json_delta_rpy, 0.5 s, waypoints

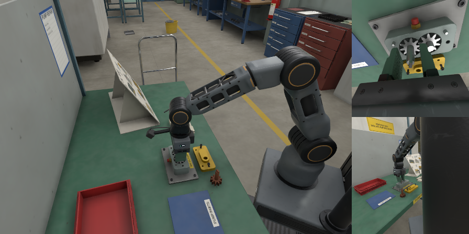R 471 206 74, 1 0 -100, 58 -82 1, 34. Base. Camera 241 696 633, 36 -72 -59, -90 -44 -1

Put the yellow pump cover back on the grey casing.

{"arm": {"position": {"x": -21.9, "y": -24.8, "z": 46.0}, "rotation": {"roll": 0.1, "pitch": -0.2, "yaw": -26.1}, "grip": 0.53}}
